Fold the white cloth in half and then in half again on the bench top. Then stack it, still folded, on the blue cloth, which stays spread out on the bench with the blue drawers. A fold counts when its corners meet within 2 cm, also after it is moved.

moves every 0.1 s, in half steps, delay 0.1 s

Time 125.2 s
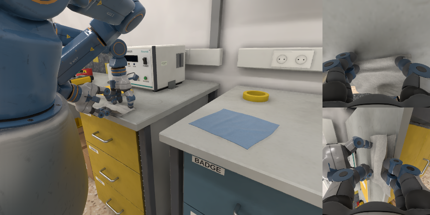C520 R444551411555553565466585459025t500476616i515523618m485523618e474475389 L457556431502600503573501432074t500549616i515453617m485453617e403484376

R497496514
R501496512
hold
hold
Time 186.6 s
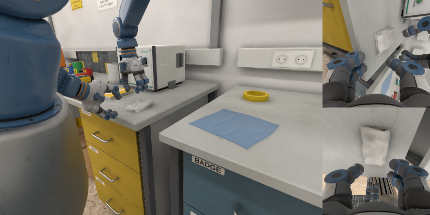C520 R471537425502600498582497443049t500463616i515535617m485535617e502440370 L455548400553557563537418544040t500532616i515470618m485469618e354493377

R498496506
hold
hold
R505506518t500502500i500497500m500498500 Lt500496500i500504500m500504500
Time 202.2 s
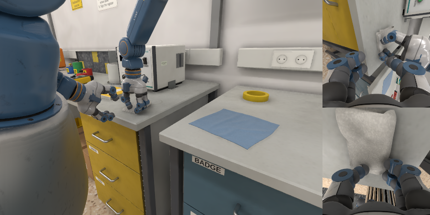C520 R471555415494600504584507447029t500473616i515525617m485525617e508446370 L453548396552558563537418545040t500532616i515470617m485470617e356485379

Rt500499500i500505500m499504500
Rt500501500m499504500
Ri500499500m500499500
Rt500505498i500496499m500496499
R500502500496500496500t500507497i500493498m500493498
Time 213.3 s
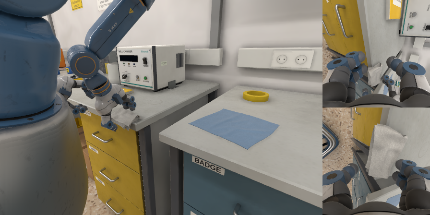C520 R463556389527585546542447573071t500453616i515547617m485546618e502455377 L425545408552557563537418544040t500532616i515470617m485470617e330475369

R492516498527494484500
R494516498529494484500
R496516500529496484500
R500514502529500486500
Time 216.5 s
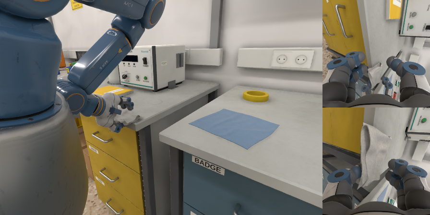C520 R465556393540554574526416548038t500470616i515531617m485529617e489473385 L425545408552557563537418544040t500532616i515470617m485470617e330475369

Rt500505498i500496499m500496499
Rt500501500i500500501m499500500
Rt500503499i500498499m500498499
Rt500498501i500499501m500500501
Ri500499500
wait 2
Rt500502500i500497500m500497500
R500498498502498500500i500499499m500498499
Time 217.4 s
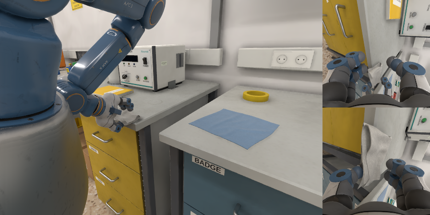C520 R465556393540554574526416548034t500471616i515528617m485528618e489473385 L425545408552557563537418544040t500532616i515470617m485470617e330475369

R500500496t500505498i500497499m500496498
R500502496500500500500t500504500i500496500m500495500
R500502498t500504500
R498502498t500503501i500494501
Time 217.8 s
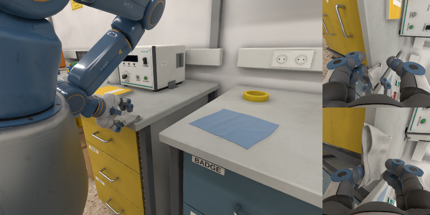C520 R465556392539554574525416548027t500475615i515525617m485524617e489474385 L425545408552557563537418544040t500532616i515470617m485470617e330475369

R498502498t500504500i500496500m500495500
R500502498t500504500i500495500m500494500
R500502496t500505500i500495500m500494500
R498502496t500505500i500495500m500494500
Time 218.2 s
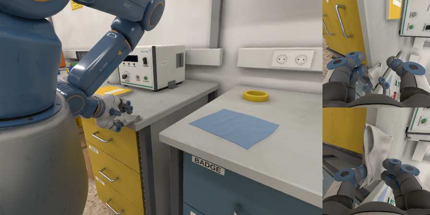C520 R464557392539554574525416548019t500479616i515520617m485519618e489475385 L425545408552557563537418544040t500532616i515470617m485470617e330475369

Rt500505500i500495500m500494500
R500500498t500505500i500494500m500492502
R500500498t500505500i500493502m500492502
Rt500505500i500493502m500492500
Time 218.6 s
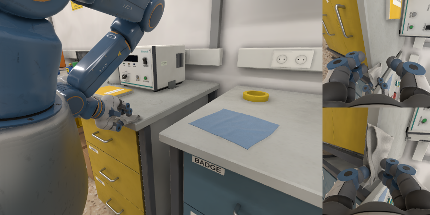C520 R464557391539554574525416548008t500484616i515515618m485514620e489475385 L425545408552557563537418544040t500532616i515470617m485470617e330475369

Rt500505500i500492501
Rt500505500i500493499m500494497
Rt500500499i500494498
Rt500500499
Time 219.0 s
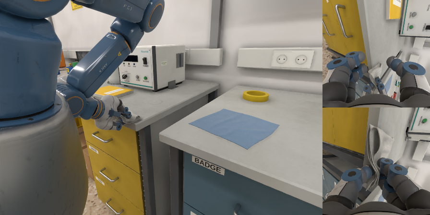C520 R464557391539554574525416548000t500488617i515510620m485507619e488476385 L425545408552557563537418544040t500532616i515470617m485470617e330475369

Ri500496498m500501500
R500498500
R500496498
R502492498t500503499i500501501m500499500
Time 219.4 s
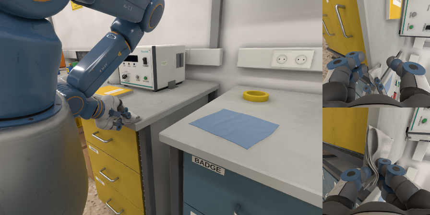C520 R464557391539554574525416548000t500486616i515507619m485506619e489475385 L425545408552557563537418544040t500532616i515470617m485470617e330475369

R502488500t500505497i500499499m500496498
R504484504t500506497i500498499
R506480506t500505497i500498499m500496498
R508480508
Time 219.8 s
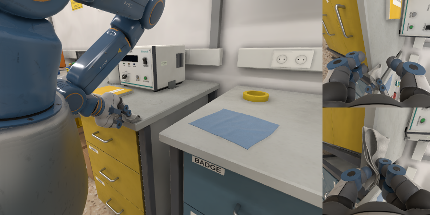C520 R465554392539554574525416548000t500487616i515508619m484506619e490471385 L425545408552557563537418544040t500532616i515470617m485470617e330475369

R508480508t500503498m500497498
R510480509i500499499
R506486506
R502496502
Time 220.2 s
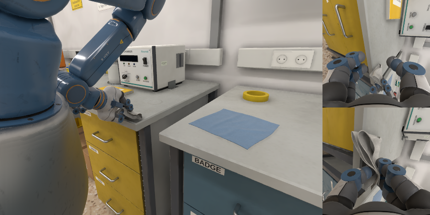C520 R467550394539554574525416548000t500488615i515508619m484507619e491466384 L425545408552557563537418544040t500532616i515470617m485470617e330475369

hold
hold
R504486502498502502500
R508474504498504502500
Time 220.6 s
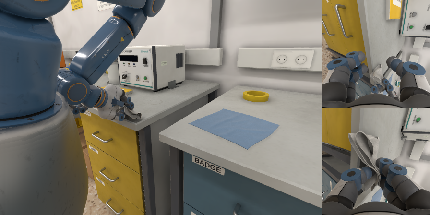C520 R467549394540555574526416548000t500488615i515508619m484507619e492464383 L425545408552557563537418544040t500532616i515470617m485470617e330475369

R512464507498506502500e519458485
R517460511496506502500e527448478
R527456518496506502500
R535454520498506502500
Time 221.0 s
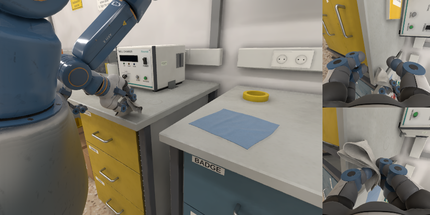C520 R471540397542557571529418549000t500488615i515508619m484507619e497453379 L425545408552557563537418544040t500532616i515470617m485470617e330475369

R547456523498506502500
R559460523498504502500
R571468518498504502500
R580478511498506504500
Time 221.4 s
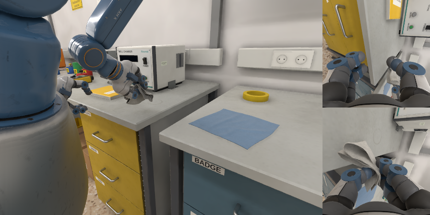C520 R483532402544559568532419549000t500488615i516508619m484507619e504437367 L425545408552557563537418544040t500532616i515470617m485470617e330475369

R584486507496506502500e540456438
R586490503496504502500
R586494501498504502500
R586494499498506502500
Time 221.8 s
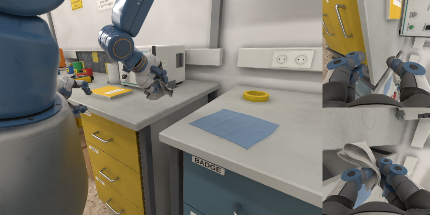C520 R502530403545561565535421550000t500488615i516508619m484507619e512429355 L425545408552557563537418544040t500532616i515470617m485470617e330475369

R586494497
R587494493
R585498485
R582502475
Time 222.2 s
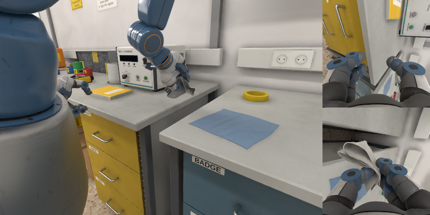C520 R521529402546562563537422550000t500488615i516508619m484507619e516424345 L425545408552557563537418544040t500532616i515470617m485470617e330475369

R576504464e527496453
R573504458
R567506456
R561508457
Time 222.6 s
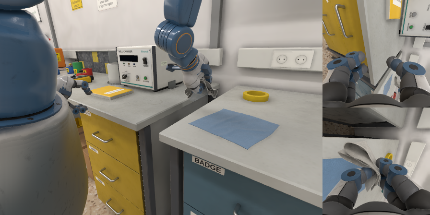C520 R537530393546562563537422550000t500488615i516508619m484507619e521423335 L425545408552557563537418544040t500532616i515470617m485470617e330475369

R554506463
R548504467
R542504472
R535504476
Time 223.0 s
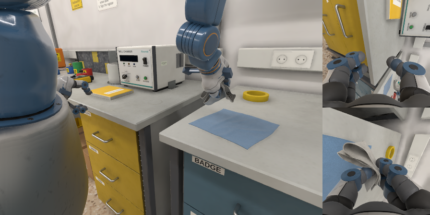C520 R548532386546562563537422550000t500488615i516508619m484507619e524424330 L425545408552557563537418544040t500532616i515470617m485470617e330475369

R527502480
R521502485
R510500493
R504500496
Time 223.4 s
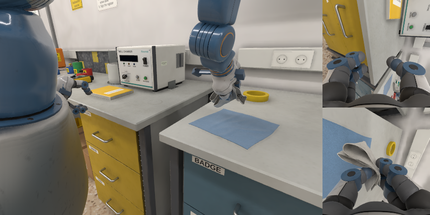C520 R552532383546562563537422550000t500488615i516508619m484507619e525424327 L425545408552557563537418544040t500532616i515470617m485470617e330475369

hold
hold
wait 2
R500508502
R500516504
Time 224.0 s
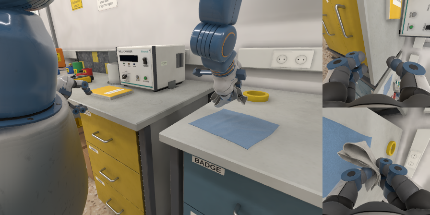C520 R552533383546562563537422550000t500488615i516508619m484507619e525425327 L425545408552557563537418544040t500532616i515470617m485470617e330475369

R502524504
R502530504
R502530504
R502530502498500502500
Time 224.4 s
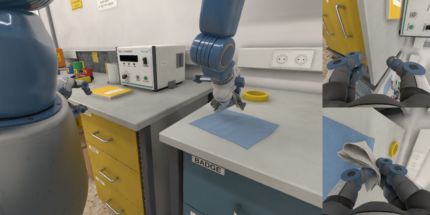C520 R553539384546562563537422550000t500488615i516508619m484507619e528430330 L425545408552557563537418544040t500532616i515470617m485470617e330475369

R500528500496500502500
R498524496496500504500
R500520492
R501516486496500502500
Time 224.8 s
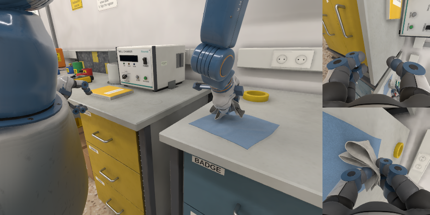C520 R553544383545565562538424552000t500488615i516508619m484507619e530434331 L425545408552557563537418544040t500532616i515470617m485470617e330475369

R501514484494500504500
R499512482494500506500
R501512482494500506500
R503514482492500506500
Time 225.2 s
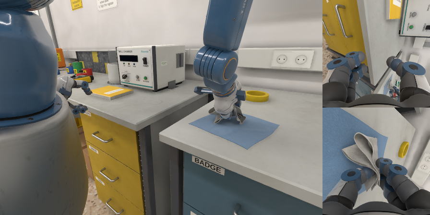C520 R553547380543569559541427555000t500488615i516508619m484507619e531435330 L425545408552557563537418544040t500532616i515470617m485470617e330475369

R503514482494500506500
R503510484496500504500
R503506490
hold
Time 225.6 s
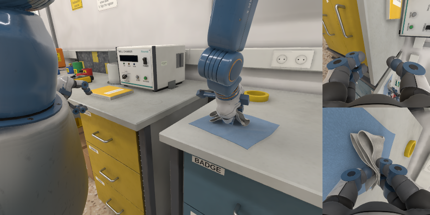C520 R554550377541572556543431558000t500488615i516508619m484507619e531435329 L425545408552557563537418544040t500532616i515470617m485470617e330475369

hold
hold
R502502494498502500500
R505506486496502502500
R505508484496502504500
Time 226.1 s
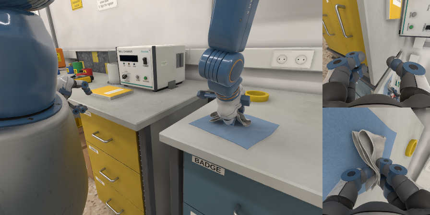C520 R554551375541573555543432559000t500488615i516508619m484507619e531435329 L425545408552557563537418544040t500532616i515470617m485470617e330475369

R503508484496502504500
R503508484496500504500
R503508486496500504500
R503506490496500502500
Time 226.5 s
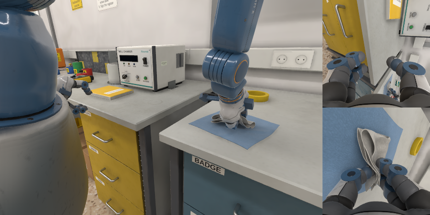C520 R555552372539576552546435561000t500488615i516508619m484507619e532435328 L425545408552557563537418544040t500532616i515470617m485470617e330475369

R500504494m501497499
R502498498t500499500i500502501m501501501
R502494502t500493500i500509500m501509500
R504494504t500489501i500514499m501514498
